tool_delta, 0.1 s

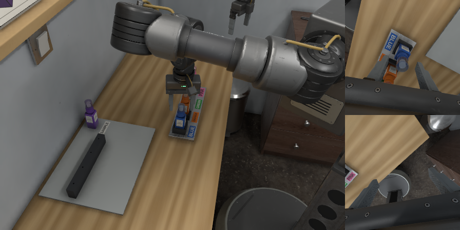R 308 611 1231, 0 100 0, 68 0 73, 110. L 49 688 782, 0 100 0, -100 0 -4, 59. Base. Camera 815, 2 68 73, 100 -3 0

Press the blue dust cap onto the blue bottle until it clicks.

R500500500 L499498474 B500500500
